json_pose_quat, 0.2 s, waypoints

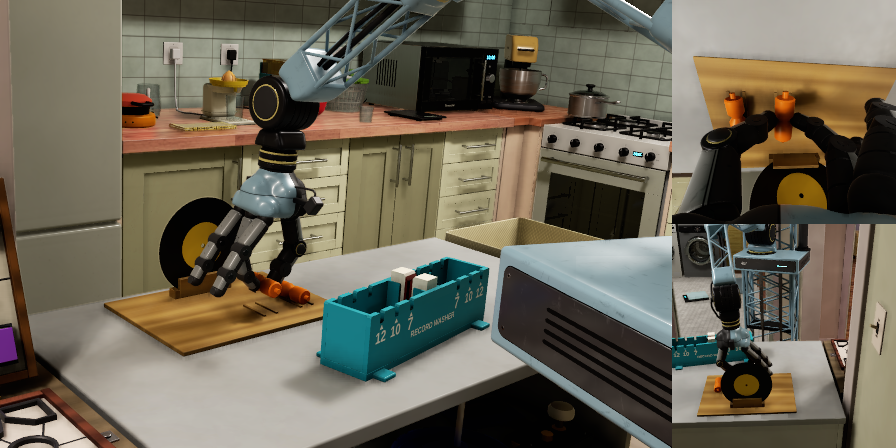R 858 183 64, -2 8 -100, -33 94 8, 16, tips 0 -21 175, 30 110 168, 0 18 178, -30 109 169. Camera -338 605 486, 88 -40 -25, -40 -92 7
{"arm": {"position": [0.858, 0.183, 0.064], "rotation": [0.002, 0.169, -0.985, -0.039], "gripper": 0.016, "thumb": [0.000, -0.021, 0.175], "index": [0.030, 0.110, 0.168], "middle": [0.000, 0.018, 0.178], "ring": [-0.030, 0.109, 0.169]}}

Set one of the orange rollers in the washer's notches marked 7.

{"arm": {"position": [0.848, 0.161, 0.105], "rotation": [0.008, 0.179, -0.982, -0.063], "gripper": 0.001, "thumb": [0.000, -0.016, 0.173], "index": [0.030, 0.102, 0.173], "middle": [0.000, 0.009, 0.175], "ring": [-0.030, 0.102, 0.173]}}
